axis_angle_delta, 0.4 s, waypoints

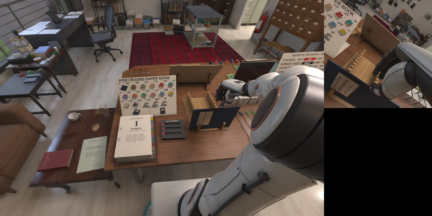R 543 -231 262, 14 2 -99, 99 8 14, 21, tips 22 45 177, 30 88 178, 6 88 178, -17 88 173, -39 91 155. Base. Camera 20 149 802, 68 -5 -73, -8 -100 0

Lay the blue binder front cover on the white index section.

position: 0.2 0.0 -5.3; rotation: -0.69 -0.28 0.67 0.7; thumb: 0.0 0.0 0.0; index: 0.0 0.1 0.0; ring: 0.0 0.0 0.0; little: 0.0 0.1 0.0
